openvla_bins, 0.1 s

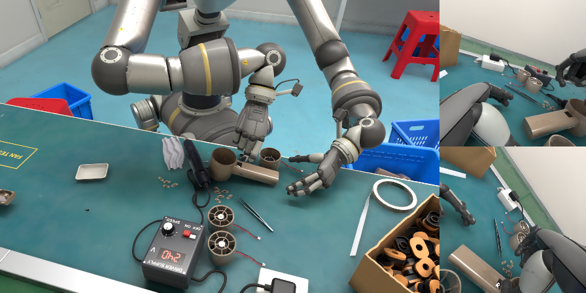R 68 15 719, -17 73 66, -16 64 -75, 25, tips 13 13 91, 13 65 92, 5 36 62, -8 34 55, -18 33 50. L 166 64 746, -87 24 42, 18 -64 74, 81, tips 13 12 103, 20 -90 104, 5 -87 106, -8 -33 55, -18 -33 49. Camera 1316, 2 -76 -65

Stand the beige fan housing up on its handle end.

128 128 128 128 128 128 80 128 128 128 128 128 128 128 128 128 128 128 128 128 128 128 128 128 128 128 128 128 255 128 128 128 128 128 128 128 128 128 128 128 128 128 128 128
